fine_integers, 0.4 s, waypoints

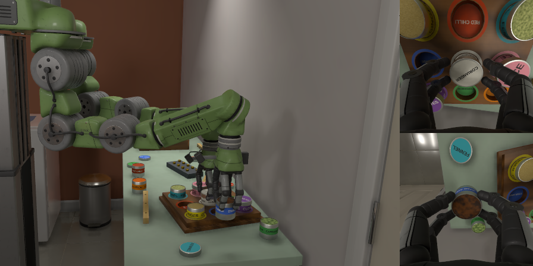R 515 -380 135, 0 0 -100, 0 100 0, 35, tips 18 -25 146, 18 26 147, -18 27 146, -18 -27 146. L 533 -138 66, 0 0 -100, -17 99 0, 54, tips 18 35 146, 18 -35 146, -18 -36 146, -18 36 146. Base. Camera 228 -1262 515, 22 95 -21, 97 -22 4
51495,-38000,13473,5,31410,4,3494,1807,-2511,14607,1842,2583,14670,-1842,2739,14646,-1842,-2652,14622,53271,-13797,6568,2614,-31303,-60,5424,1826,3522,14612,1842,-3502,14627,-1842,-3630,14626,-1842,3645,14602,0,0,0

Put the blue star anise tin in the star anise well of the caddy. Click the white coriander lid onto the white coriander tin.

51492,-37997,13503,5,31410,-8,2002,1765,-1638,14333,1942,1250,14340,-1742,1397,14324,-1742,-1283,14236,53282,-13759,7134,2616,-31308,-58,5691,1826,3567,14614,1842,-3589,14629,-1842,-3721,14627,-1842,3734,14604,-5,25,1
